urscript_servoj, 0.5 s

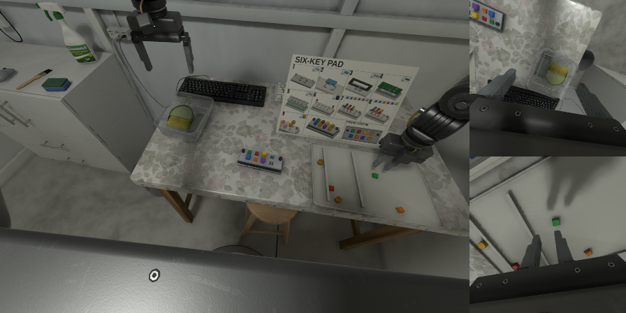R joints 105 57 -123 99 -69 5 -34, 486 -458 79, 0 0 -100, -27 -96 0, 25. L joints 129 18 -127 80 -75 40 145, 588 235 325, 0 0 -100, 0 100 0, 110. Torso joints 668. Base. Camera 121 7 601, 56 5 -83, 10 -100 0
servoj([1.8360, 1.0015, -2.1504, 1.7312, -1.1968, 0.0866, -0.5911]) # right
rq_move(197) # right
servoj([2.2498, 0.3174, -2.2093, 1.3959, -1.3095, 0.6961, 2.5312]) # left
rq_move(0) # left
set_torso([0.668])
set_base([0.000, 0.000, 0.0000])

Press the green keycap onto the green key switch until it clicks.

servoj([1.7874, 1.0243, -2.1627, 1.6760, -1.1561, 0.0683, -0.6471]) # right
servoj([2.2503, 0.3167, -2.2087, 1.3968, -1.3099, 0.6957, 2.5324]) # left
set_base([0.000, 0.000, -0.0004])
